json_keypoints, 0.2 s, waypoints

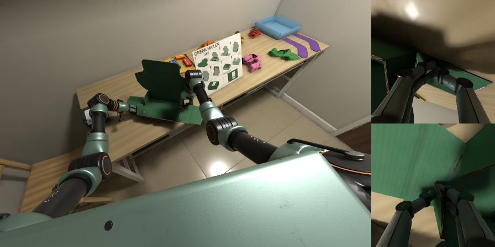R 634 -134 28, 5 18 -98, -2 98 18, 0, tips 0 -2 143, 12 12 148, -12 11 148. L 678 184 23, 34 -45 -83, 33 88 -34, 0, tips 0 5 143, 12 -2 146, -12 -3 146. Base. Camera 121 -16 670, 51 -12 -85, -23 -97 0
{"right": {"points": [628.5, -156.1, 145.7, 634.2, -143.9, 26.0, 633.8, -124.2, 29.6], "thumb": [0.0, -1.8, 143.1], "index": [11.5, 12.1, 147.6], "middle": [-11.5, 11.0, 147.7]}, "left": {"points": [637.3, 237.2, 122.4, 681.1, 192.4, 19.6, 674.5, 174.8, 26.4], "thumb": [0.0, 5.2, 143.2], "index": [11.5, -2.3, 145.8], "middle": [-11.5, -2.8, 145.9]}, "base": [0.0, 0.0, 0.000]}

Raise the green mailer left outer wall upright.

{"right": {"points": [628.4, -154.4, 144.6, 634.3, -142.4, 24.9, 634.4, -122.7, 28.6], "thumb": [0.0, 17.8, 131.4], "index": [11.5, -8.9, 138.5], "middle": [-11.5, -11.0, 136.7]}, "left": {"points": [597.0, 228.8, 118.7, 644.3, 188.9, 15.4, 639.7, 170.7, 22.3], "thumb": [0.0, 5.1, 144.3], "index": [11.5, -1.3, 145.6], "middle": [-11.5, -2.5, 145.9]}, "base": [0.2, 0.1, 0.000]}
